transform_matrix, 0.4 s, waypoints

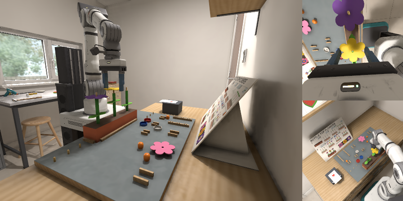R 352 -175 205, 0 0 -100, -100 2 0, 74. Camera 748 -665 281, -39 90 -21, 91 40 2
matrix: -0.016 -1.000 0.001 0.352 -1.000 0.016 -0.001 -0.175 0.001 -0.001 -1.000 0.205; gripper: 0.074

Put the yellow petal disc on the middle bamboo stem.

matrix: -0.015 -1.000 0.005 0.352 -1.000 0.015 0.007 -0.175 -0.007 -0.005 -1.000 0.195; gripper: 0.068
